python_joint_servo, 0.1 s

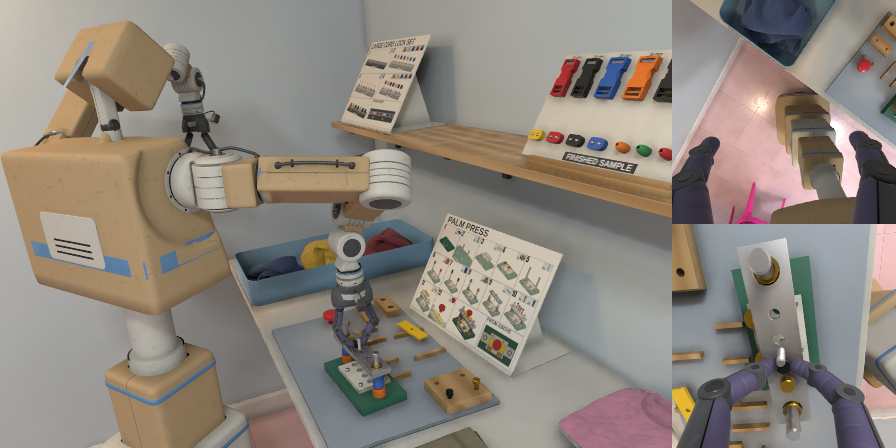R joints 88 67 -122 123 -62 -19 7, 249 -387 880, 0 0 -100, -71 70 0, 11, tips 0 -15 146, 0 13 146. L joints 139 12 -112 87 -84 48 -111, 377 159 1237, 0 0 -100, 0 -100 0, 126, tips 0 75 146, 0 -74 147. Torso joints 588. Base. Camera -624 -977 1497, 78 55 -30, 54 -83 -10
right.servo_j([1.544, 1.164, -2.122, 2.153, -1.075, -0.324, 0.117])
right.gripper.move(0.011)
right.move_thumb(0.000, -0.015, 0.146)
right.move_index(0.000, 0.013, 0.146)
left.servo_j([2.429, 0.201, -1.951, 1.522, -1.467, 0.834, -1.942])
left.gripper.move(0.126)
left.move_thumb(0.000, 0.075, 0.146)
left.move_index(0.000, -0.074, 0.147)
torso.move(0.588)
base.move(0.000, 0.000, 0.000)

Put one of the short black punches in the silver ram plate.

right.gripper.move(0.015)
right.move_thumb(0.000, -0.018, 0.146)
right.move_index(0.000, 0.016, 0.146)
